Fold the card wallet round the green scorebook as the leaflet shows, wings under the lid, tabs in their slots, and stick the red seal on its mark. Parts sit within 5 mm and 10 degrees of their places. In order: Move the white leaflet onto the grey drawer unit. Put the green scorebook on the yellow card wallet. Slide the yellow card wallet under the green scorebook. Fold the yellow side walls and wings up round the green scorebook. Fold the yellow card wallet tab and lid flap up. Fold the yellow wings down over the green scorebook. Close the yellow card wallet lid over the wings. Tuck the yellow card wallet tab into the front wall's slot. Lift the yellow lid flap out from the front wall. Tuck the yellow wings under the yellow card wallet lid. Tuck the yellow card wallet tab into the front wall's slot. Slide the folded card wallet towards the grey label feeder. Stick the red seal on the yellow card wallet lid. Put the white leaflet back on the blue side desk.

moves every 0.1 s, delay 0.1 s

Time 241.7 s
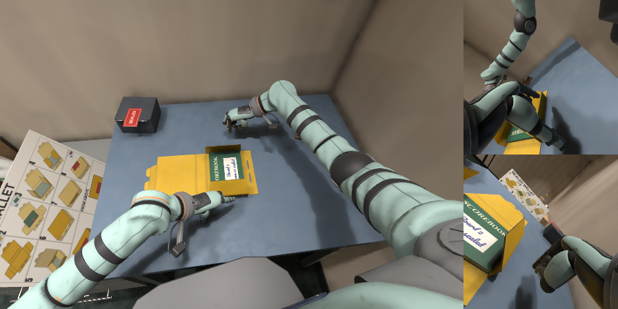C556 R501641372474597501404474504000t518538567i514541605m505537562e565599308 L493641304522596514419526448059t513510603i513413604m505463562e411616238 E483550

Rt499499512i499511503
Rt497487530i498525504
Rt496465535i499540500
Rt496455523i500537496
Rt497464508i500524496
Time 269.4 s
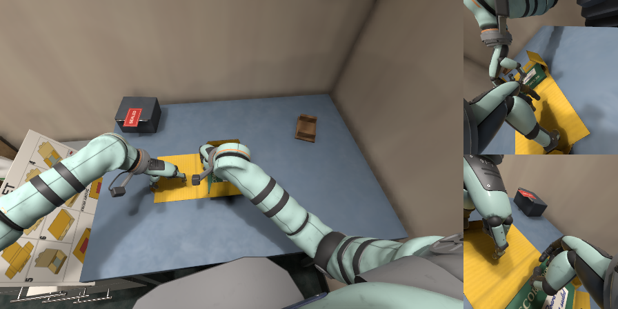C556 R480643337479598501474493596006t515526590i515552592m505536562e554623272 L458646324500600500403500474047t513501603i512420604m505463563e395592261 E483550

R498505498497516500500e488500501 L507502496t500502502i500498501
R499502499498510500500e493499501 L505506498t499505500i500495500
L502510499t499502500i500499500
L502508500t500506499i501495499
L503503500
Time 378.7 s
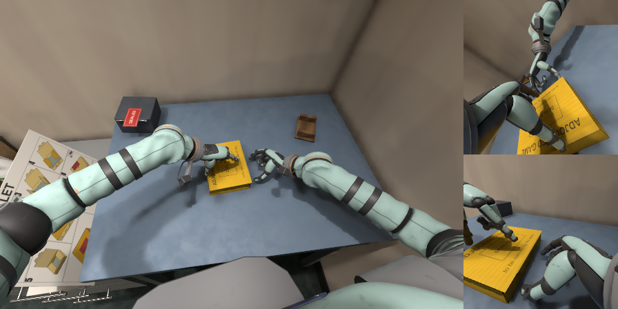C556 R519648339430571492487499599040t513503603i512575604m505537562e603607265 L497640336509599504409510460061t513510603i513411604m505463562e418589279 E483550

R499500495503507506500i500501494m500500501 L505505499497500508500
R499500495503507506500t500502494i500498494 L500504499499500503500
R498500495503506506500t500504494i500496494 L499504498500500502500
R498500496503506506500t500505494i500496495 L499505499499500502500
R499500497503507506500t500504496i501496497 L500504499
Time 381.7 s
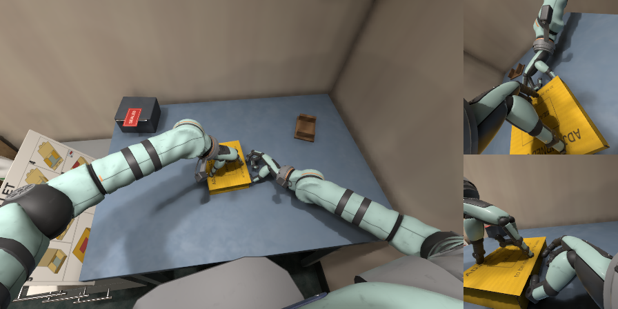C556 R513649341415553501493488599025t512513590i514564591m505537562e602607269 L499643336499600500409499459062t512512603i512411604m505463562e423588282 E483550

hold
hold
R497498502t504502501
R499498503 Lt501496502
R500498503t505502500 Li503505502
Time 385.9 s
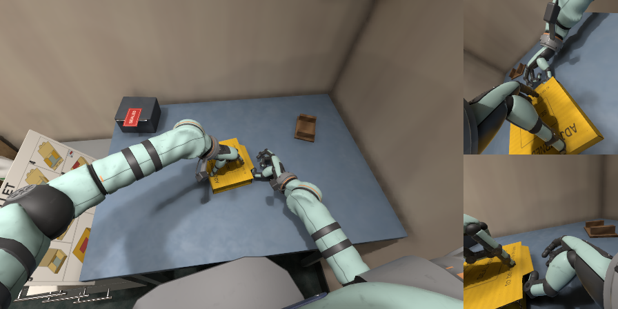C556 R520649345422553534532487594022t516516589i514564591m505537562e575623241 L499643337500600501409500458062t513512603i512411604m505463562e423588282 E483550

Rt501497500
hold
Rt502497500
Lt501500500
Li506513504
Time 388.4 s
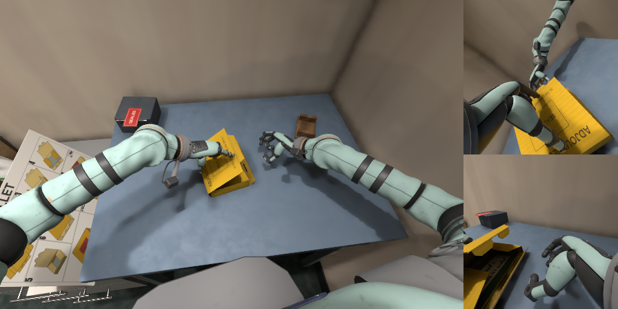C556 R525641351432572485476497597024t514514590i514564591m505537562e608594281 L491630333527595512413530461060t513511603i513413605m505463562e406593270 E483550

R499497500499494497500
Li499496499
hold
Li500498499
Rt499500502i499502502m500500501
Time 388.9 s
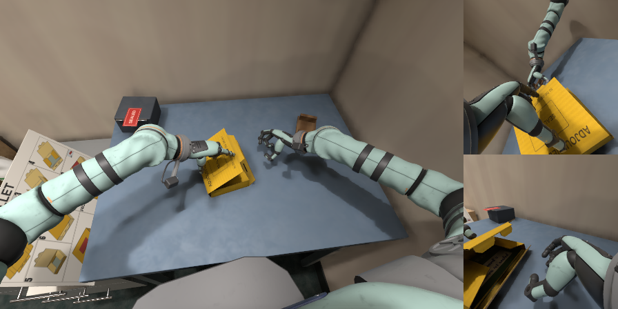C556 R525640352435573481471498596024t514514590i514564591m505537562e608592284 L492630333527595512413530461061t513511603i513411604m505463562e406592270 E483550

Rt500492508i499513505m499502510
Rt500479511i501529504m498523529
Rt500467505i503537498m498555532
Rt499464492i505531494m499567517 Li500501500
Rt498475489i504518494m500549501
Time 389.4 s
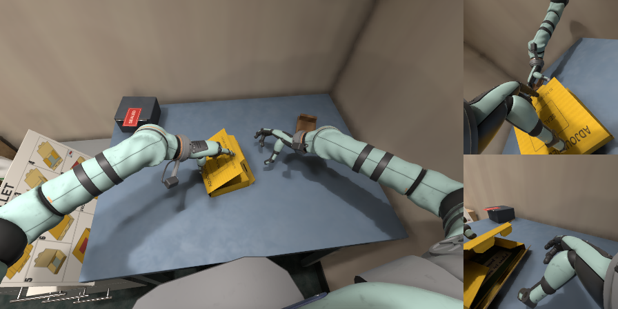C556 R525640352435573481471498596081t514482599i515603593m503584599e608592284 L492630333527595512413530461061t513511603i513411603m505463562e406592270 E483550

Ri502507496m500523494
Rt500496495m500510495
hold
hold
Li500502500
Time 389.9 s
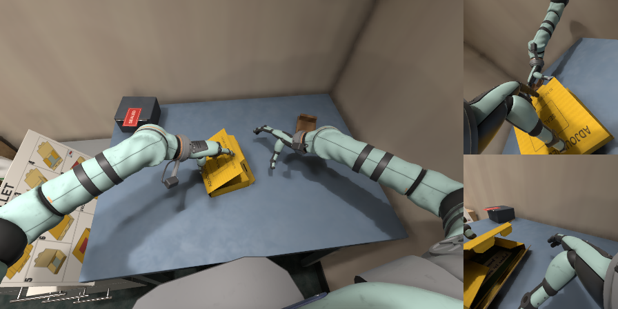C556 R525640352434573481471498596081t513469589i518610589m503610591e608592284 L492630333527595512413530461060t513511603i513413603m505463562e406592270 E483550

Li500504501
Li500505501
Li500505502
Li500505502
Li500505501
Li500505501
hold
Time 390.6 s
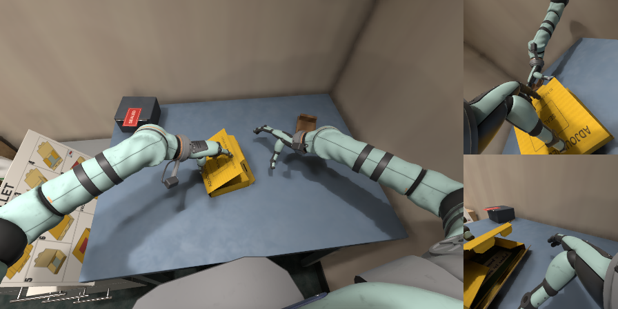C556 R525640352434573481471498596081t513469589i518610589m503610591e608592284 L492630333527595512413530461056t513511603i513421606m505463562e406592270 E483550

Li500494499
Li500491498
Li500490497
Li500493497
Li500497499
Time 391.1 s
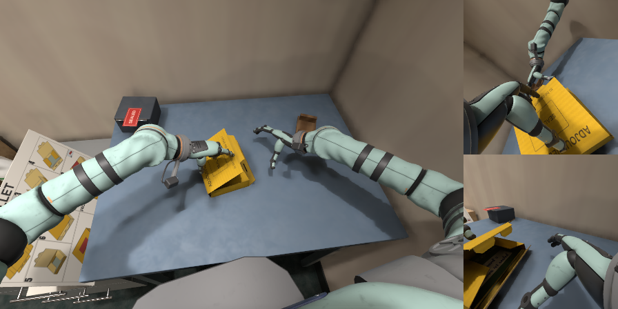C556 R525640352434573481471498596081t513469589i518610589m503610591e608592284 L492630333527595512413530461061t513511603i513411603m505463562e406592270 E483550

hold
Li500501501
hold
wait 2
R499497499499500501500t500502503i500500501
R498496499499499502500t500505504i500497503m500498501
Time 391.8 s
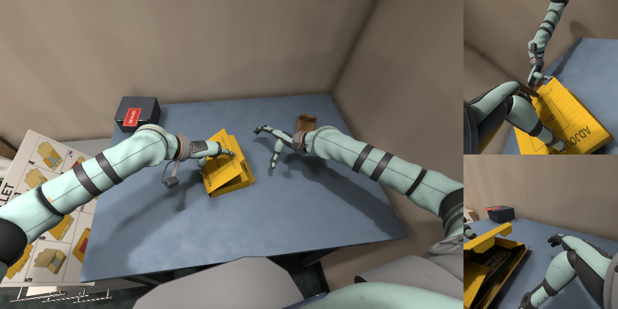C556 R525640352434573481471499596081t513469590i518610589m503610591e608592284 L492630333527595512413530461061t513511603i513411604m505463562e406592270 E483550

R498496498499499502500t500501501i500498502m500498502 Li500501500
R498496498499500503500t500506504i500493505m500493506
R498496498499500503500t500509506m500489508
R498496498499499503500t500509507i500493506m500488509
R498497498t500506505i500490507m500495504
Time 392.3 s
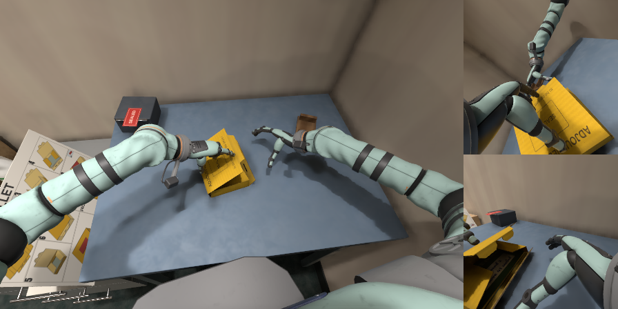C556 R524639351430568478469499595081t513479597i517603596m503600599e608593283 L492630333527595512413530461061t513511603i513412604m505463562e406592270 E483550

R498497498499500502500t500504502i500488507m500495503
R497497498499500503500t500504502i500493504m500494503 Li500499500
R497498498499499503500t500505503i500495503m500492504
R497498498499499502500t500507504i500496503m500495503
R497498498500500502500t500507503i500493503m500493502
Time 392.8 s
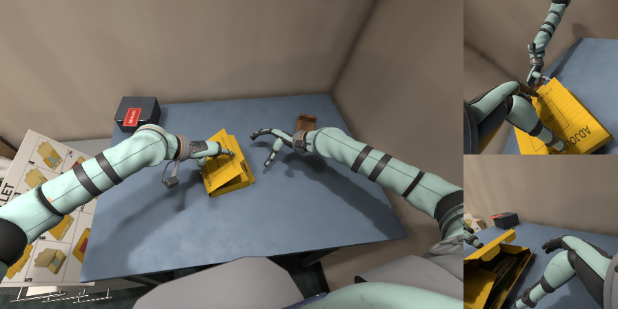C556 R523638351428565476468500595081t513487602i517592603m503591605e607594283 L492630333527595512413530461061t513511603i513411604m505463562e406592270 E483550

R497498498499500503500t500507502
R497498497499500503500t500507501i500493501m500493500
R496498497499499503500t500510501i500497500
R496498498499499503500t500506500i501496499m500494499
R496499498t500505500i501495499m500495500
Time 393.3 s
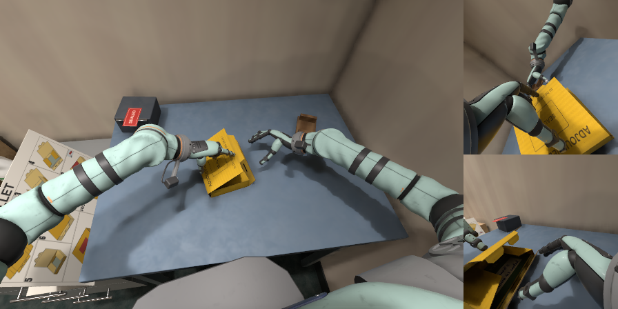C556 R521638350424560474468500595070t513499605i517580607m503582605e605597282 L492630333527595512413530461061t513511603i513411604m505463562e406592270 E483550

R496499497499500502500t500505500m500493500
R496498497499500503500t500506500i500492499
R497498498499499503500t500508500i500496499m500493500
R496499498499499503500t500505500i500492500m500490500
R496499497t500507500i500495500m500493500
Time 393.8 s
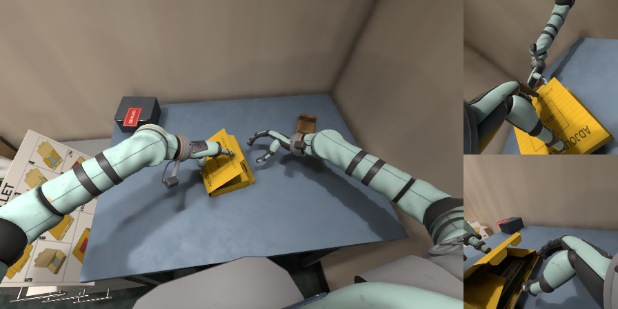C556 R519638349422556472467500594051t513507604i518570605m503571605e604599281 L492630333527595512413530461061t513511603i513411604m505463562e406592270 E483550

R496499497499500502500t500506500i500495500m500495500
R495500497499500503500t500506500i500495500m500493500
R486501494t500510500i500495500m500495500
R477502491t500511500i500495500m500494500
R474504490t500506500i500495500m500495500
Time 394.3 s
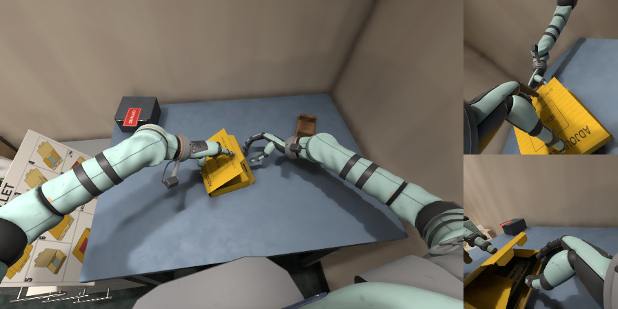C556 R513639347420553472467500594031t513519605i518562605m504562605e601602281 L492630333527595512413530461061t513511603i513411604m505463562e406592270 E483550

R474505490t500504500i500495500m500495500
R477504491i500495500m500495500
R482504492t500508498i500495499m500498499
R486503494t501516495i499490497m500495498
R491502496t500511497i500494498m500497499
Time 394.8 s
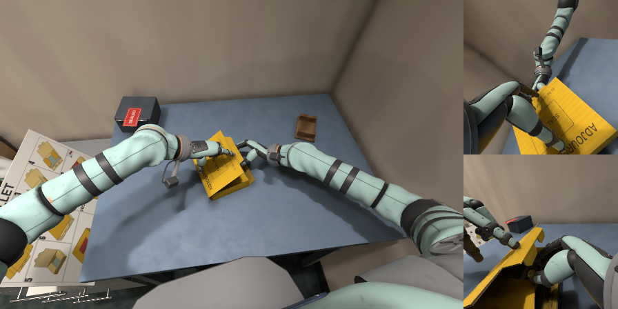C556 R502642343420553472467500594013t514529603i518553604m503555604e596604283 L492630333527595512413530461061t513511603i513411604m505463562e406592270 E483550

R495500497t500501500i500499500m500499500
Rt499489503i500506502m500502502
Ri500505502m500503502
hold
Rt500496501
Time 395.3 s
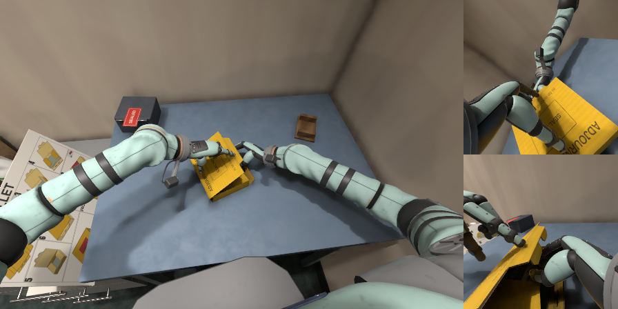C556 R501643342420553472467500594017t513525604i517555605m503555606e596605283 L492630333527595512413530461061t513511603i513411604m505463562e406592270 E483550

Rt500497501 Li500501500
Rt500497501
hold
hold
hold
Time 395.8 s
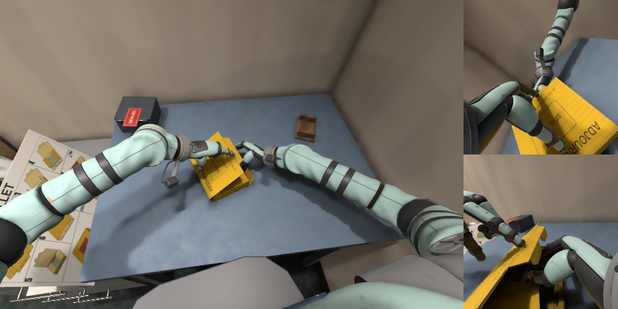C556 R501643342420553472467500594020t513523605i517555605m503556606e596605283 L492630333527595512413530461060t513511603i513412604m505463562e406592270 E483550

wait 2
Rt499499500 Li500502500
Li500503501
Li500504501
Rt499499499 Li500505501
Rm500500499 Li500505501
Li500504501
Li500505501
hold
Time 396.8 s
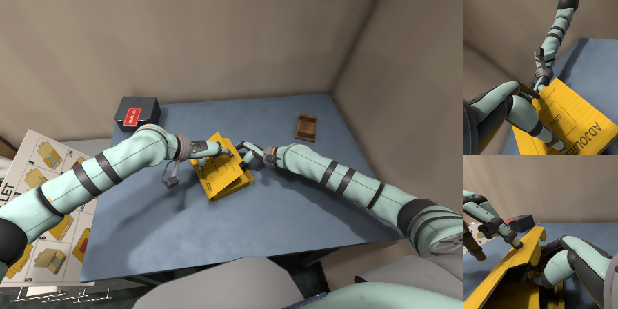C556 R501643342420553472467500594020t513523604i517555605m503555605e596605283 L492630333527595512413530461058t513511603i513417605m505463562e406592270 E483550

Li500505501
Li500505501
Rt499499501
Li500504501
hold
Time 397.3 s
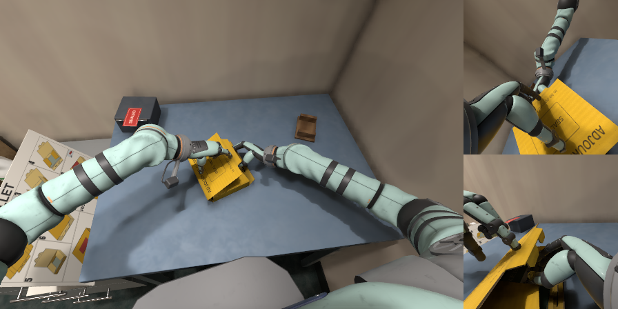C556 R501643342420553472467500594021t512522605i517555605m503556605e596605283 L492630333527595512413530461056t513511603i513421606m505463562e406592270 E483550

Li501504501
hold
Rt500501500
Li500502500
hold
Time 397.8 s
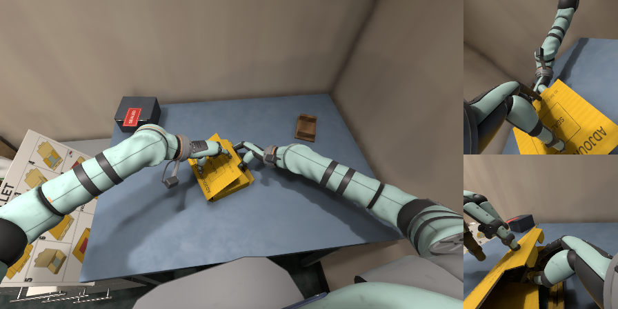C556 R501643342420553472467500594020t512523605i517555605m503556605e596605283 L492630333527595512413530461055t513511603i513422606m505463562e406592270 E483550

Li500501500
hold
Li500501500
hold
hold
Li500501500
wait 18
R499499499501499498500t500496500i500504500m500504501 Li500502501
R499500499501499497500t500498500i500503500m500502501
R499500498501499497500t500493500i500509500m500507501
R499501498502499496500t500497500i500504500m500501500 Li500501500
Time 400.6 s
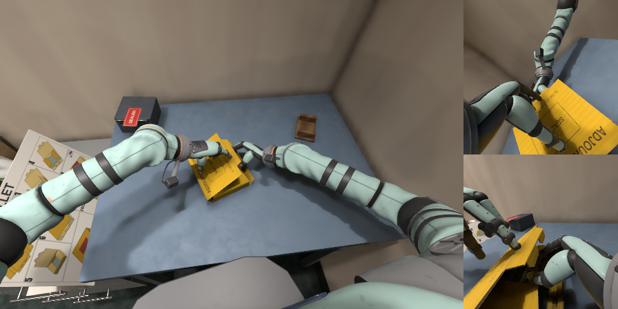C556 R501643342422556471465500594026t513521605i518558605m503559606e596604284 L492630333527595512413530461055t513511603i513422607m505463562e406592270 E483550

R498501498502499496500t500491500i500509500m500506500
R498500498501498496500t500496499i500504500m500500499 Li500500499
R498500498501498496500t500490499i500510500m500506500 Li500499500
R498500498502499496500t500494499i500505500m500501500
R499500498t499489499i500510499m500507500
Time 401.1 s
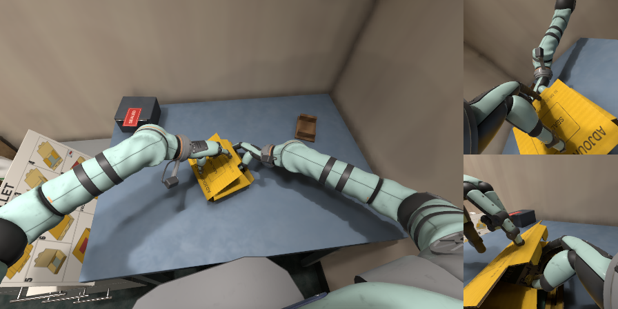C556 R500645342428563471463500593041t513512604i518567605m503565605e596603286 L492630333527595512413530461056t513511603i513421606m505463562e406592270 E483550

Rt499485499i500514499m500510500
Rt499485499i500514499 Li500499499
Rt499488499i500511499
R499498499 Li499499499
Rt500491499i500508499m500504500
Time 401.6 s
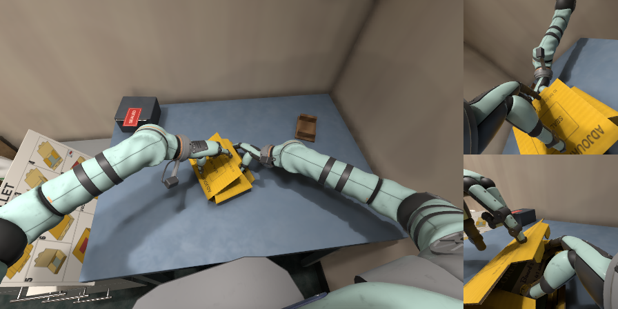C556 R500645342428563471463500593066t512499603i518580605m503574605e596603286 L492630333527595512413530461057t513511603i513420605m505463562e406592270 E483550

Ri500501500m500502500
Rt501504502i500487501m500497500 Li500501501
Rt502522502i500476500m500491499
Rt502529500i499478500 Li500502501
R500499499t500495499i500513499m500509500
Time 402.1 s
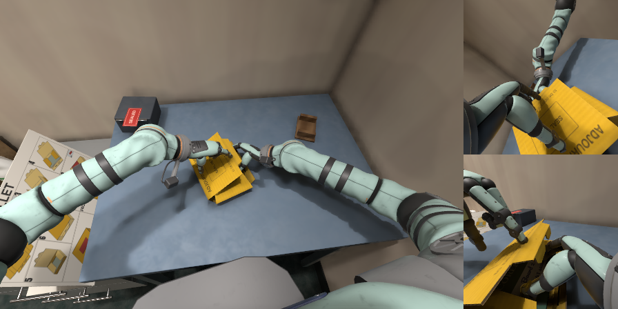C556 R500645342428563471463500593040t513513606i517561605m503569605e596603286 L492630333527595512413530461056t513511603i513420606m505463562e406593270 E483550

R499500499
R499499499i501518499
hold
Li501500500
Rt500497500i500503500m500502500
R499499499t500496500i500505500m500504500
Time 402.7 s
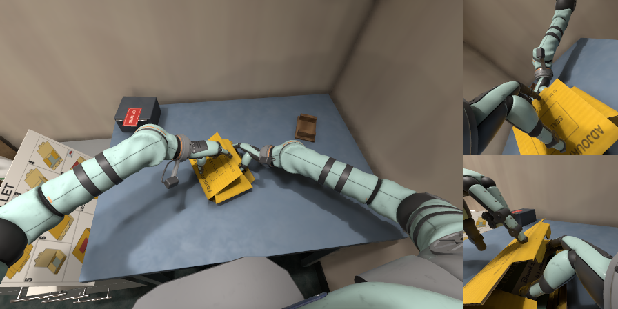C556 R500645342428563471463500593072t512497604i518581605m503581605e596603286 L492630333527595512413530461056t513511603i513420606m505463562e406592270 E483550

Rt500497500i500505500
Ri500504499 Li500499500
hold
hold
Ri500502500
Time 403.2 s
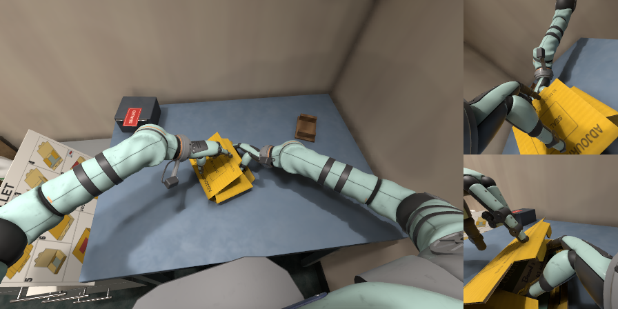C556 R500645341428563472463500593079t512494604i517585605m503585605e595603286 L492630333527595512413530461057t513511603i513419606m505463562e406592270 E483550

Li501499499
hold
Ri500499500
Ri500498500
hold
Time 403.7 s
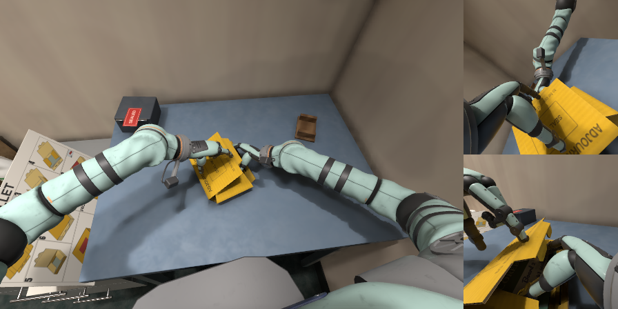C556 R500645341428563471463500593079t512494604i517585605m503585605e595603286 L492630333527595512413530461057t513511603i513418605m505463562e406592270 E483550

Li500501501
Li500502501
Li500503501
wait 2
Ri501501500
hold
Li501503500
hold
Li501503501
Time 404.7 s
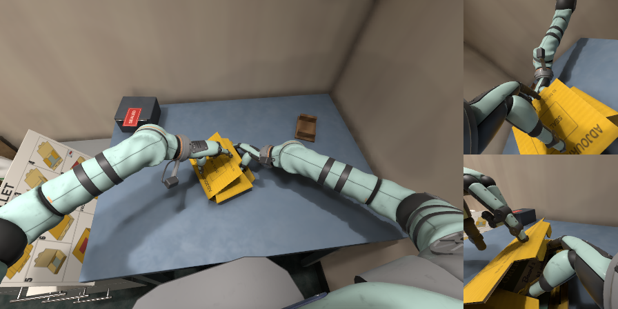C556 R500645341428563471463500593079t512494604i518585605m503585605e595603286 L492630333527595512413530461057t513511603i513419605m505463562e406592270 E483550

Rt500497499i500505499m500504500
R499497499t501500500i500504499m501500500 L500500499i500504501
Rt500495499i500507498m500505500 L500501499
R499497499t501493498i500507498m500502500 L500501499
R499497499t501492498i501508497m500505499 L501501499
R498497499t501488495i501511495m500505497 L501502499
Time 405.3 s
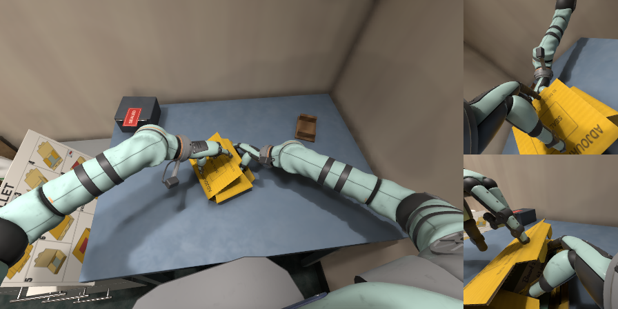C556 R500645341428563471463500593081t512491604i517589604m503589605e595603286 L492630333527595512413530461057t513511603i513419606m505463562e406593270 E483550

Rt501492497i501508497m500503499
R498498499t502487493i501514492m500507496 L500501499
Rt502486491i501517489m500508495 L500501499
Rt503486490i501515490
Rt502488491i502511492
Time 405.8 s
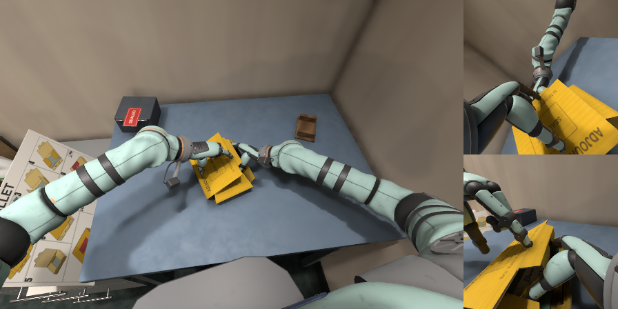C556 R499645341428563471463500593081t512479598i517600598m504598600e595604286 L492631333528595512413530461057t513511603i513419606m505463562e407593270 E483550

R500497499t501494496i501500499m500499500
Rt500505502i501488505m500494502
Rt501518508i500480507m500489503
Rt501523509i500479506m500489502
Rt502520507 L500499499
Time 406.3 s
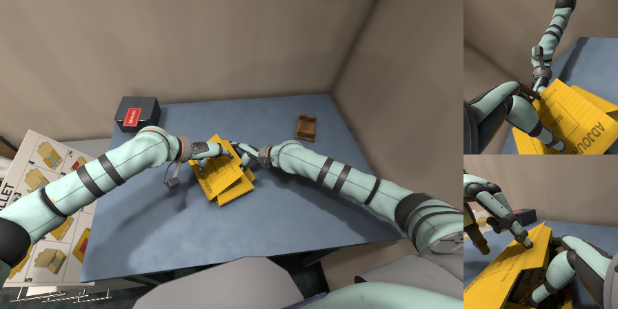C556 R499645341428563472463500593081t512486600i517587602m504592601e595604286 L492631333527595512413530461056t513511603i513420606m505463562e407593270 E483550

Rt500485494i501516495m500510498
Rt500482493
hold
hold
Ri500504498
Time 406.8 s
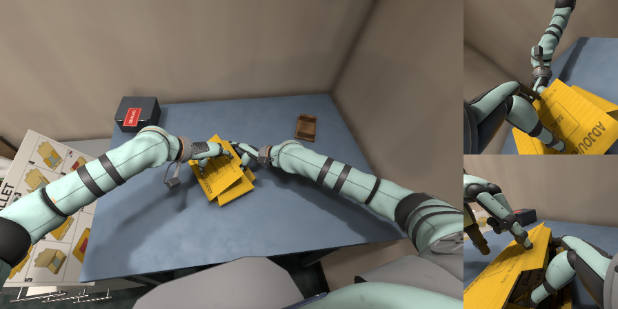C556 R499645341428563472463500593081t513482599i518597599m504600599e595604286 L492631333527595512413530461056t513511603i513420606m505463562e407593270 E483550

Rt500496498i500504498
Rt500495497i500505498
Rt499494496i500505497
Rt499494496i500505497 Li500502500
Rt501494497i500505497
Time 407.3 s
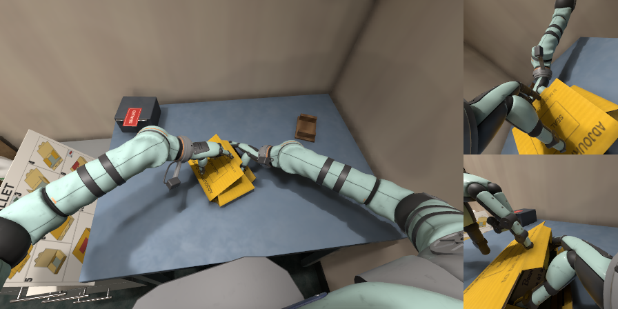C556 R499645341428563472463500593081t513481598i518598599m504600599e595604286 L492631333527595512413530461056t513511603i513420606m505463562e407593270 E483550

Rt501495497
Rt502495497i500505497
Rt502494497 Li500503501
Rt502493496i500505497 Li500504501
Rt502493496
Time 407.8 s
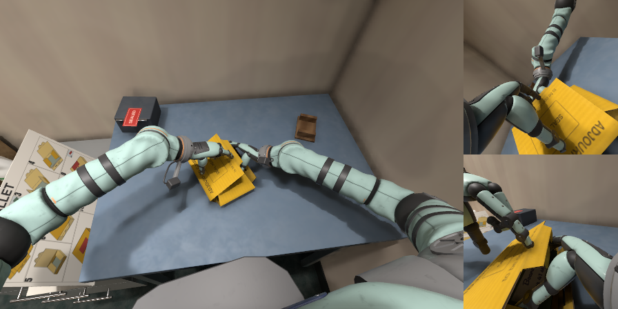C556 R499645341428563472463499593081t513478596i517599598m504600599e595604286 L492631333527595512413530461057t513511603i513419606m505463562e407593270 E483550

Rt501492496
Rt501492495i501505498
Rt501492495 Li500504501
Rt503492495
Rt505492495
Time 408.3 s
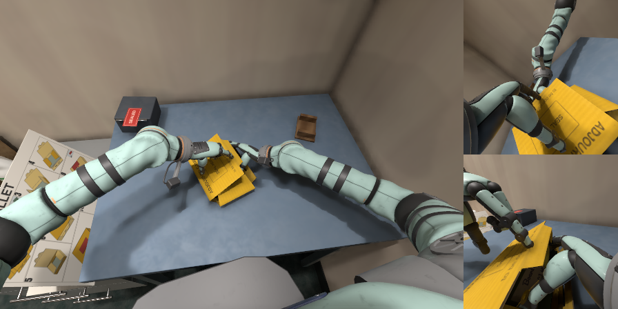C556 R499645341428563472463499593081t511474595i517600598m504600599e595604286 L492631333528595512413530461057t513511603i513419606m505463562e407593270 E483550

Rt502492494
Rt500490493i502504498
Rt503490492 Li500502500
Rt500490491
Li500502500
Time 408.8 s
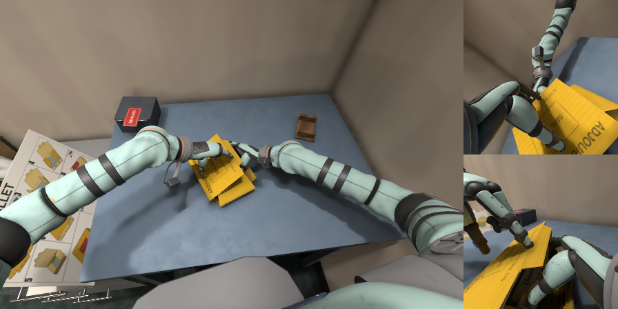C556 R499645341428563472463500593081t512472594i518600598m504600599e595604286 L492631333528595512413530461057t513511603i513419606m505463562e407593270 E483550

Rt503491491
Rt500493492
Ri501503497
Rt498494494
Rt501493494i500502498 Li501505501
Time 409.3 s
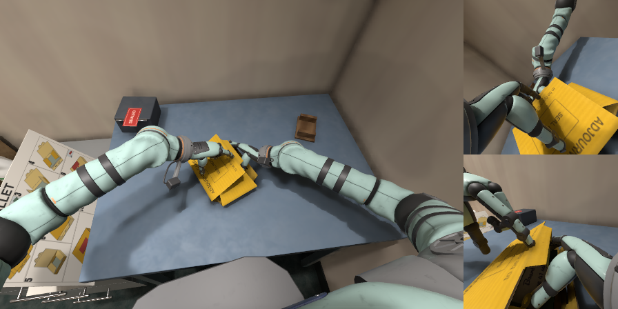C556 R499645341428563472463499593081t509470589i519601597m504600599e595604286 L492631333528595512413530461058t513511603i513417605m505463562e407593270 E483550

hold
Li501506501
Rt502494494i500503499
Rt501494494 Li501506501
Rt499495494 Li501507501
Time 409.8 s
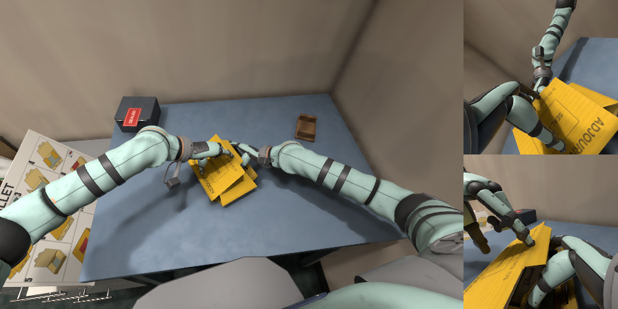C556 R499645341428563472463499593081t509469589i518600597m504600599e595604286 L492631333528595512413530461057t513511603i513418605m505463562e407593270 E483550

Rt501495494
Rt500495493 Li500507501
Rt501495494i500501499
Ri500501500 Li500508502
Rt502494495
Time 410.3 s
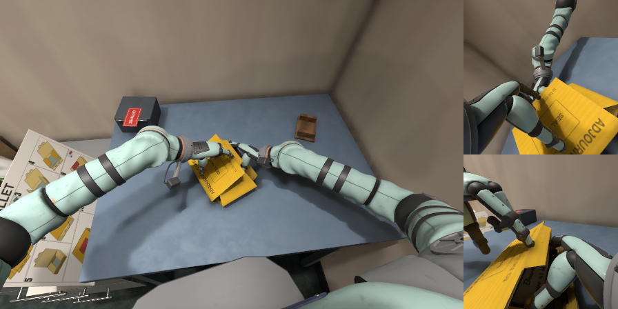C556 R499645341428563472463499593081t507469588i518601597m504600599e595604286 L492631333528595512413530461057t513511603i513419605m505463562e407593270 E483550

Rt503494495i500501500
Rt505494495
Rt505494495i500500499 Li501506501
R499499498 Li500505500
R497500497t503491492i500508493m500507494 Li500504500
